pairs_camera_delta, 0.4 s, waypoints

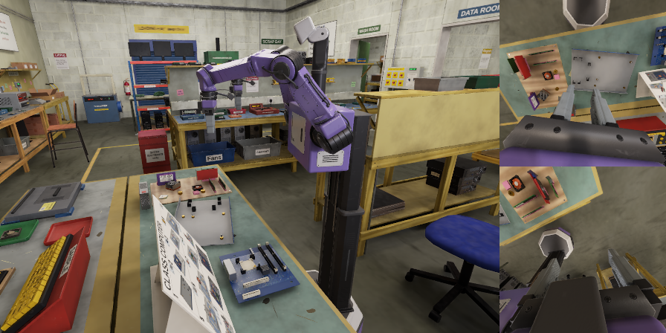R -68 -347 1595, 2 94 34, -13 -33 93, 94. L -161 -156 1146, 1 94 34, 1 34 -94, 32. Base. Camera 599, -2 -94 -34

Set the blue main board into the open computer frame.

R: position x=+0 y=+0 z=-1 rotation rx=+0.1 ry=+0.0 rz=+0.0 | L: position x=+29 y=+119 z=-103 rotation rx=+0.2 ry=+19.5 rz=+6.8 | base forward=+0 left=+0 turn_left=+0.0
